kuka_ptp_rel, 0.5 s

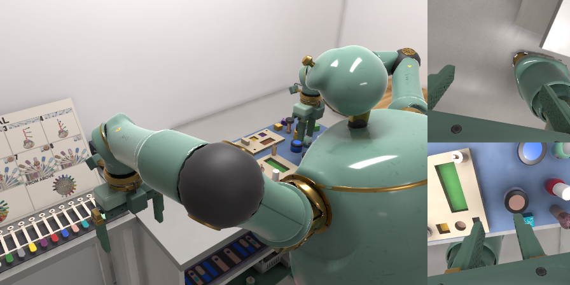R joints 138 62 -116 129 136 -100 93, 417 -262 131, 0 1 -100, 0 -100 -1, 39. L joints 37 139 -24 126 156 -85 33, 328 437 217, 0 0 -100, 0 -100 0, 110. Torso joints 204. Base. Camera -184 672 745, 64 -56 -52, -66 -75 0

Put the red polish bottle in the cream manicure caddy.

R: PTP_REL {A1 -0.58, A2 14.77, A3 -1.07, A4 -5.13, A5 -1.73, A6 -8.72, A7 -13.09}
